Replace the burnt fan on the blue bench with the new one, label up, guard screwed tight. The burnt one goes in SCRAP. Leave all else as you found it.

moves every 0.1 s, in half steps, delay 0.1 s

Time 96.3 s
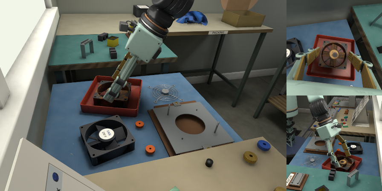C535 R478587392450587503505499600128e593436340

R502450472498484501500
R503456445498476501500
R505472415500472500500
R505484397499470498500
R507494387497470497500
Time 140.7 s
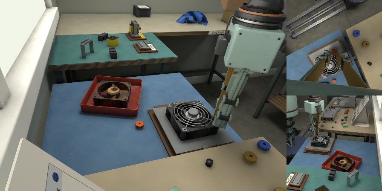C535 R556581346500600500467500406023e603391320

hold
R500500500500498500510
R500498500500490500500
R500498500500462500500
R500498500500434500500
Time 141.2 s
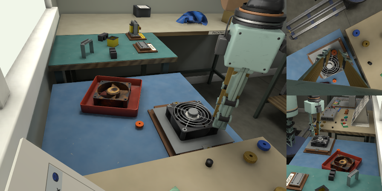C535 R556581346500600500472500404033e603391320

R500500500500422500500
R500500500500420500500
R500500500500418500500
R500500500500418500500
R500500500499420498500
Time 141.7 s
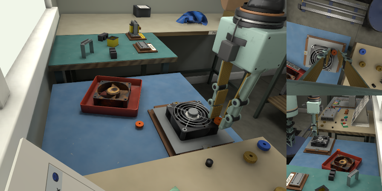C535 R556580346500600500544500410033e603391320

R500500500499418498500
R500500500500418500500
R500500500500420500500
R499500498500420500500
R500500500500420500500
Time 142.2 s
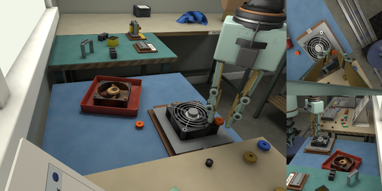C535 R556580346500600500594500466033e603391320

R500500500500418500500
R500500500500418500500
R500500500500420500500
R500500500499420498500
R500500500499418498500
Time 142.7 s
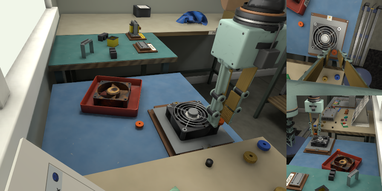C535 R556580346500600500591500541033e603391320

R500502500500418500500
R500500500500420500500
R500500500500420500500
R500500500500418500500
R500500500500420500500
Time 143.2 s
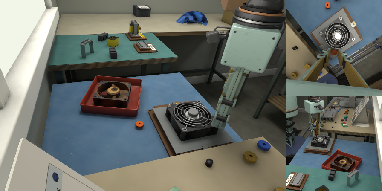C535 R556581346500600500530500596033e603391320

R500500500500420500500
R500500500500420500500
R500500500500418500500
R500500500500418500500
R502500499500420500500
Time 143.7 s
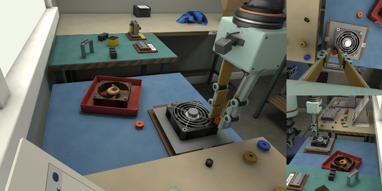C535 R556581346500600500462500592033e603391320

R500500500499420498500
R500500500499418498500
R500500500500418500500
R500500500500420500500
R500500500500420500500
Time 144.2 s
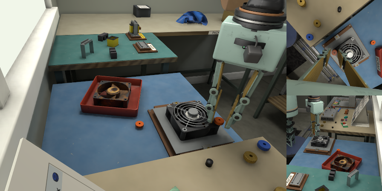C535 R556581346500600500408500540033e603391320

R500500500500420500500
R500500500500418500500
R500502500500418500500
R500502500500418500500
R500500500500420500500
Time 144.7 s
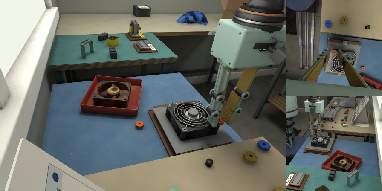C535 R556581346500600500406501465033e603391320

R500502500500422500486
R500502500500446500500
hold
R500500500500522500500
R500500500500560500500
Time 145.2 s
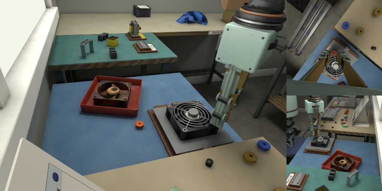C535 R556581346500600501428501431024e603391320

R500500500500578500500
R500500500500582500500
R500500500500582500500
R500500500500580500500
R500500500500582500500
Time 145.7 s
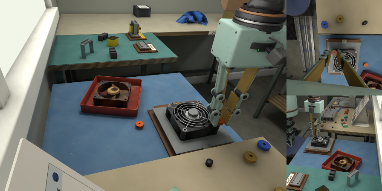C535 R556581346500600500400500499024e603391320

R500500500500582500500
R500500500500582500500
R500500500500580500500
R500500500500580500500
R500500500500582500500
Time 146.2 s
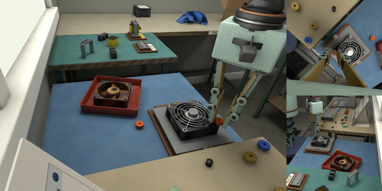C535 R556581346500600500422500563024e603391320

R500500500500582500500
R500500500500582500500
R500500500500582500500
R500500500500580500500
R500500500500580500500
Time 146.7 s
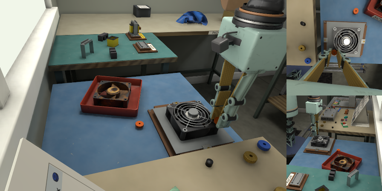C535 R556581346500600500488500599024e603391320

R502500499500582500500
R502500499500582500500
R500500500500582500500
R500500500500580500500
R500500500500580500500
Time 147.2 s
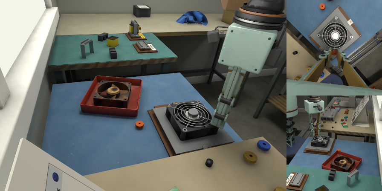C535 R556581346500600500561499579024e603391320

R500500500500582500500
R500500500499582498500
R500500500500582500500
R502500499500582500500
R502500499500580500500
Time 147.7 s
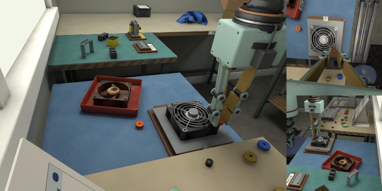C535 R556581346500600501599500515024e603391320

R500500500498580501500
R500500500498582501500
R500500500500582500500
R500500500502580499500
R499500498500582500500
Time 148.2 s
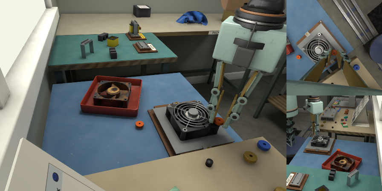C535 R556581346500600500582500443024e603391320

R499500498498582501500
R500500500498582501500
R500500500500582500500
R500500500502580499500
R500500500500580500500
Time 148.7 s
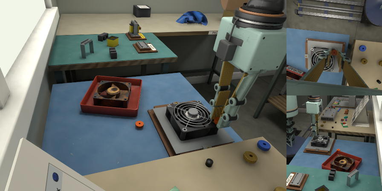C535 R556581346500600501518500402024e603391320

R500500500500582500500
R500500500500566500500
R500500500500532500500
R500500500500508500500
hold
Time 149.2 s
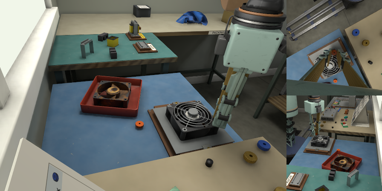C535 R556581346501600500466500406024e603391320

hold
R500500500500498500510
R500498500500490500508
R500498500500462500500
R500498500500434500500
R500500500500420500500
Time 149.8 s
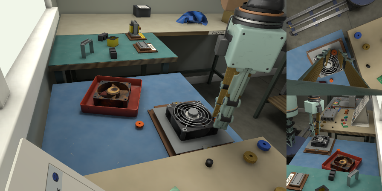C535 R556580346501600500492500400032e603391320

R500500500500418500500
R500500500500420500500
R500500500500420500500
R502500499499420498500
R500500500499420498500
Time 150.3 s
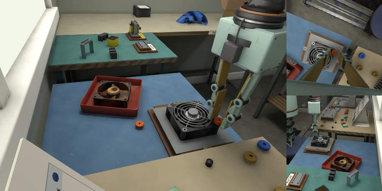C535 R556580346500600501558500418032e603391320

R500500500500420500500
R500500500500420500500
R500500500500422500500
R500502500500422500500
R500502500499420498500
